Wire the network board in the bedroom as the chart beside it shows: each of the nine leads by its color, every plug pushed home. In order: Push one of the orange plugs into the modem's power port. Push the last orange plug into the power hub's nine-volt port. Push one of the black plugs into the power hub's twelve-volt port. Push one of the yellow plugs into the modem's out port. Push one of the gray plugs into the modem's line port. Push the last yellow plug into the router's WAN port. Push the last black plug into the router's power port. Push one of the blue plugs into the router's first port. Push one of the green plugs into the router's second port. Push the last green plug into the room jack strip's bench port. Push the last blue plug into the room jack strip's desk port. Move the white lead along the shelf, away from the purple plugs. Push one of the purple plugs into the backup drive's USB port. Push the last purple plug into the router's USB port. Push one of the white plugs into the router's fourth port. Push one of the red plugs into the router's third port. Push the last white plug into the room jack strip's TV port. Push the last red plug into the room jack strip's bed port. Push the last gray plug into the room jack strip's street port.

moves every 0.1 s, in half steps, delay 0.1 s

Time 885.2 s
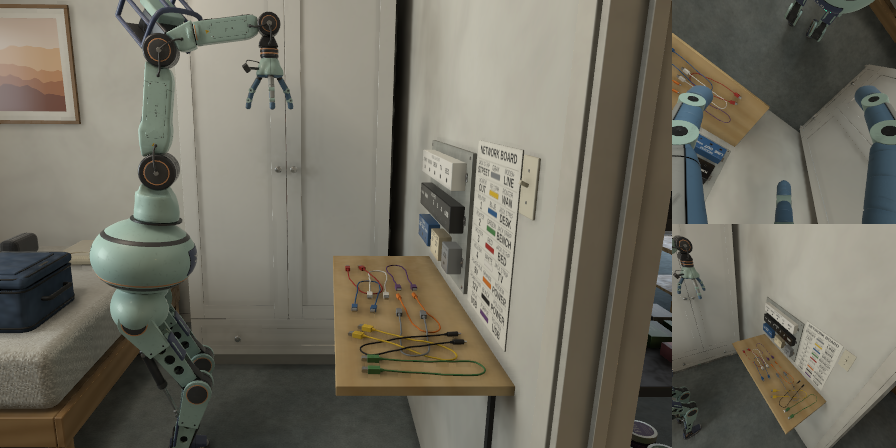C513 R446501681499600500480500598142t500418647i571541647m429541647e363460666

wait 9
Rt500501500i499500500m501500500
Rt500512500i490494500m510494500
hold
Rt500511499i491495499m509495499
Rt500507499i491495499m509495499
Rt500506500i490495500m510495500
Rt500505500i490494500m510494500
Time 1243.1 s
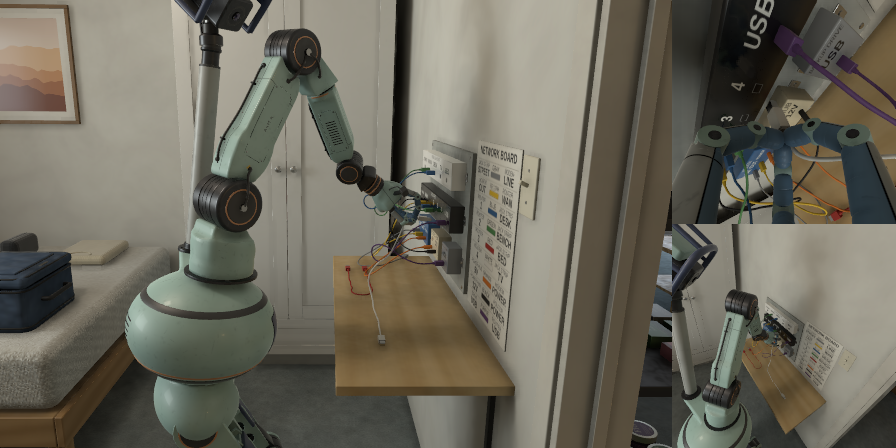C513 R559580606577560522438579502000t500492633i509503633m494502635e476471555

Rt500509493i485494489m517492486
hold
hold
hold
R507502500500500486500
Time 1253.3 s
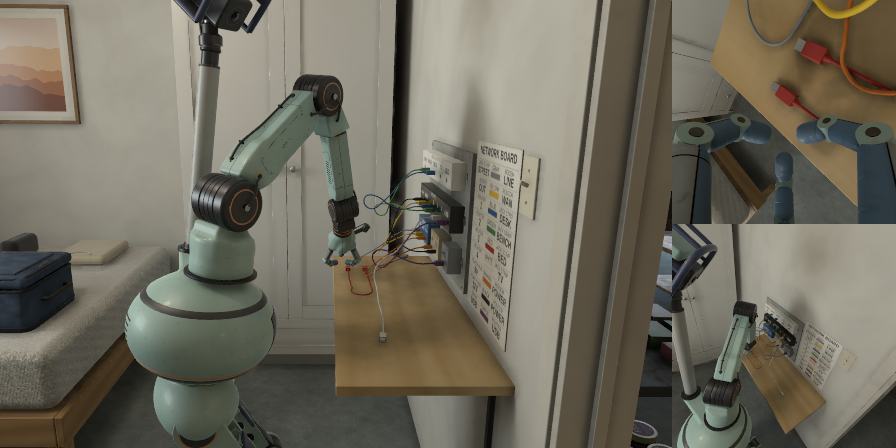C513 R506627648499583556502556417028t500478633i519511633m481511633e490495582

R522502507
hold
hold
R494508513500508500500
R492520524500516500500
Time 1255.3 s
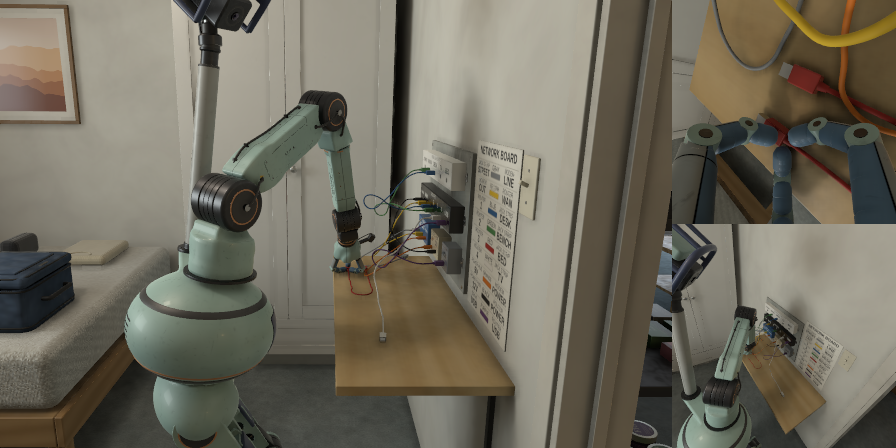C513 R511636654504583556495556417012t500485633i512506632m488505632e492504588

R501508497i498500501m502501501
Rt500505497i496499497m505500497
R500502500
R500496500t500505498i495500497
R500482500i496499498
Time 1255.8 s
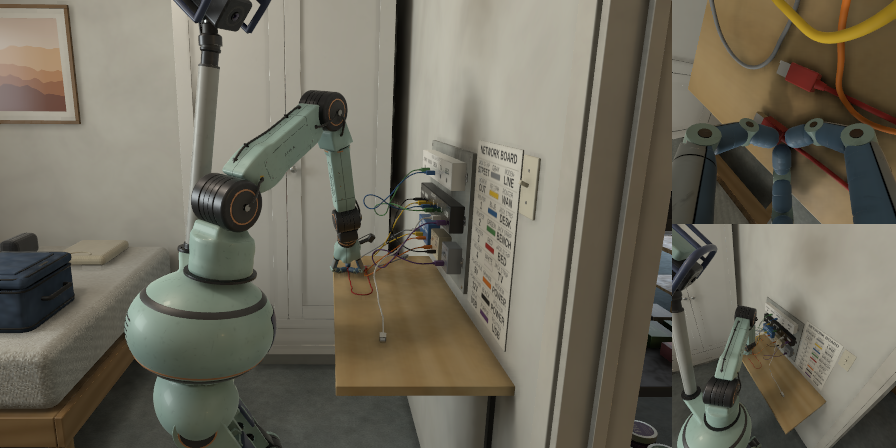C513 R511636654504583555495556417008t500487631i510505632m490504632e492504588

R500466500t500502500i496498498m504499498
R500456500t500502499i495498497m505498497
R500458500t500503499i494497496m506497497
R500468500t500503499i493497496m507497496
R500480500
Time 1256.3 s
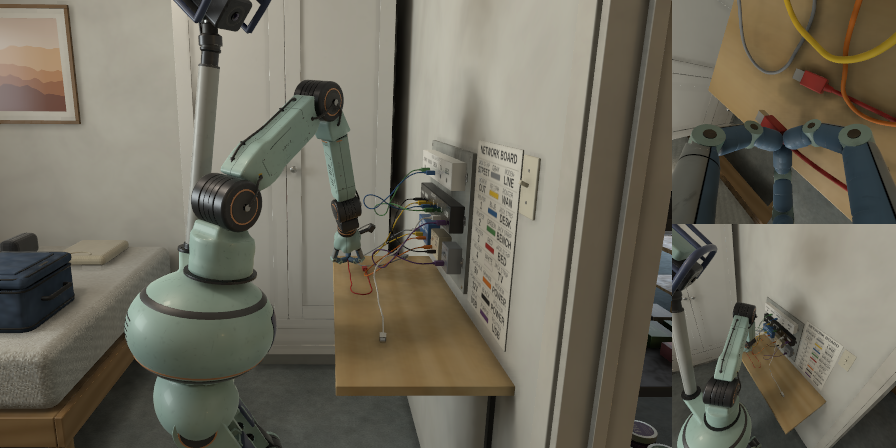C513 R511627654504583556495556417003t500490630i509503631m491503631e489498585

R500492500t500503499i491497495m508497495
R500498500t500503499i490497494m509497494
Rt500504498i489496493m510496493
Rt500504498i489496492m511496493
R497496499t500505497i488495491m512495492
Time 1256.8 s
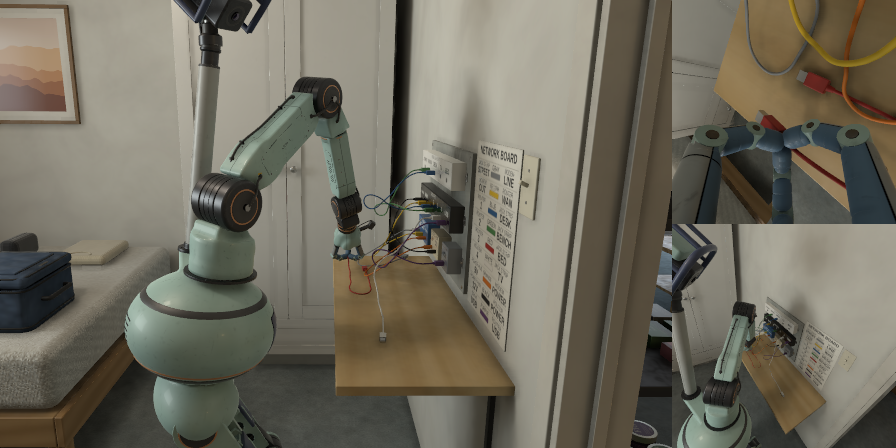C513 R511625654504583556495556417001t500492630i508502632m491503632e488496583

R479484494i487495491m513495491
R460466490500502500500t500506497i486495490
R452434482497512502500t500507496i485494489m514494489
R459408474495524503500i485494488m515494488
R478392467492540503500t500508495i484493487m516493488
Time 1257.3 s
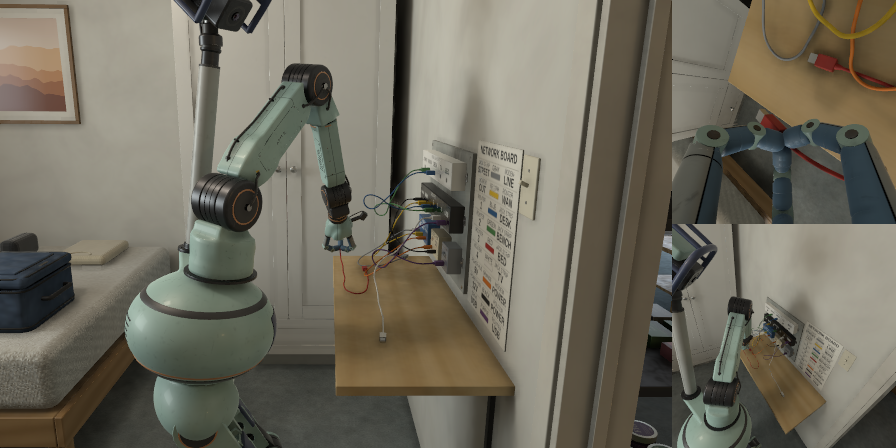C513 R503614651507584554489555417001t500492630i508503633m491503632e482488580

R495388463491550504500i483493486m517492486
R502388463493554500500t500509494i482492486
R502398463494554499500i482492485m518492485
R501400461497556495500t500510493i481491484m518491484
R501394454499560491500
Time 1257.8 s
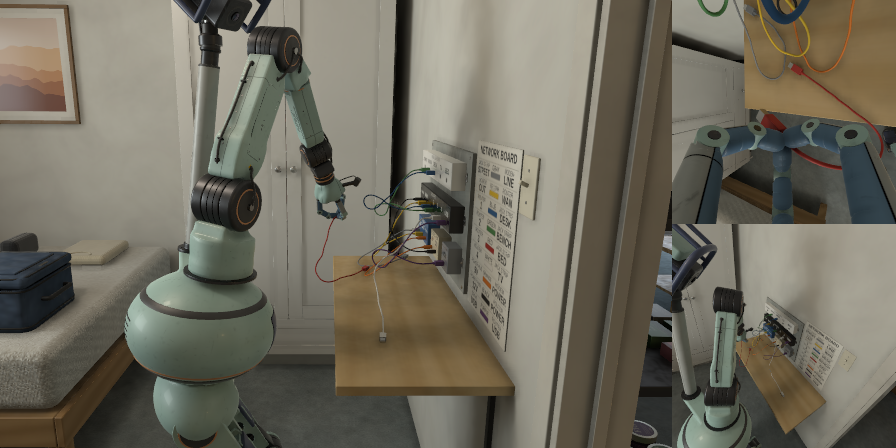C513 R502585641529586541452551428001t500492630i508503633m492503633e465469560

R500390450501562487500
R501388447506564484500
R498392446508564480500
R498398446507564478500
R497402445509564477500
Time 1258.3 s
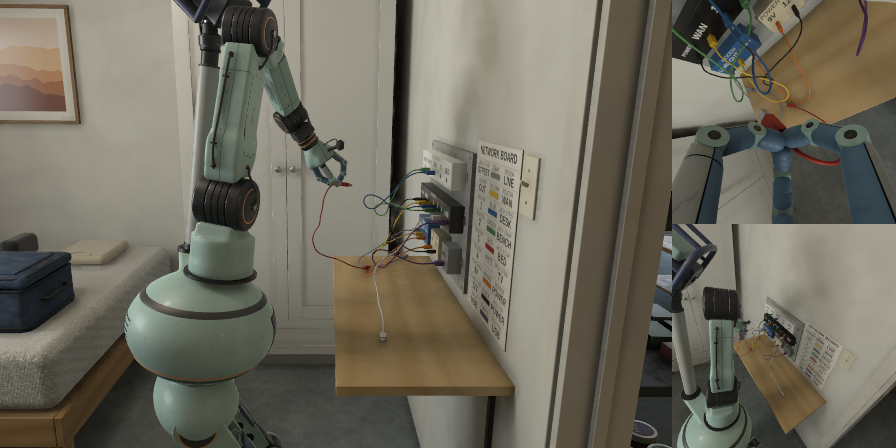C513 R503556626559578520429562466000t500492631i508502633m492503633e453462541

R497408445512560475500
R509414437509556477500
R528422426505552482500
R547434416501548490500
R560446410496542498500
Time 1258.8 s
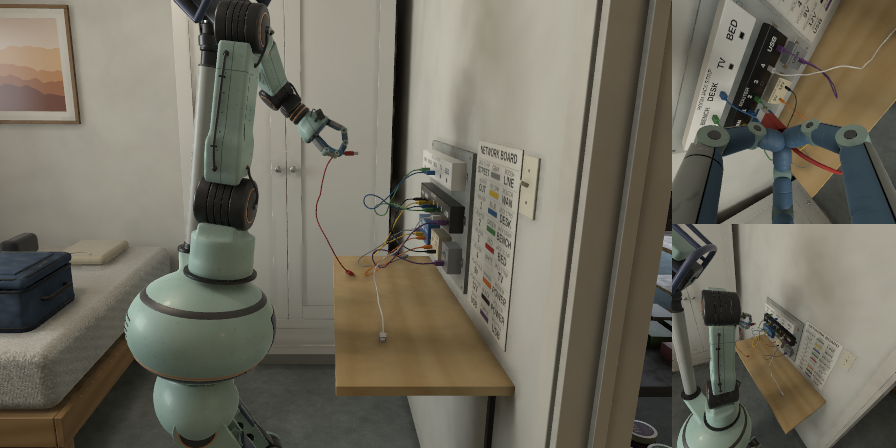C513 R506533607575566491435575507000t500492631i508502633m492503633e451461532

R564450405494538499500
R566450401493536497500
R562452401493536497500
R560450403493536497500
R551452404492534496500
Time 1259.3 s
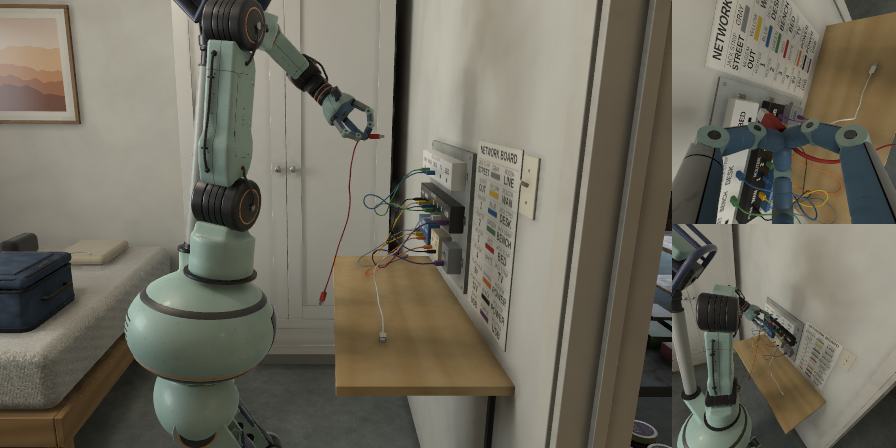C513 R523520581567565464440576525000t500492631i508502633m492503633e448461525

R542454405492530496500
R525460411492526496500
R507464416494522494500
R493468428497516492500
R484472439499512491500
